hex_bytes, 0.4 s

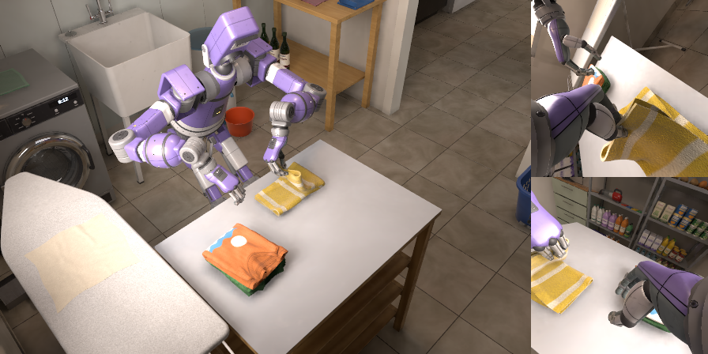R -146 1145 1188, 16 97 20, 78 0 -63, 36, tips 15 21 124, 21 72 126, 4 73 125, -12 73 122. L 19 1158 1313, 40 91 -15, 71 -20 67, 1, tips 14 -34 126, 20 -50 126, 4 -50 126, -13 -47 122. Base. Camera 2102, -2 67 74, 100 3 0

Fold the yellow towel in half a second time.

8008008008008008009F68008008008008008008008008008008008008426D58B973F801869FFF800800800800800800800800800800800800800800800
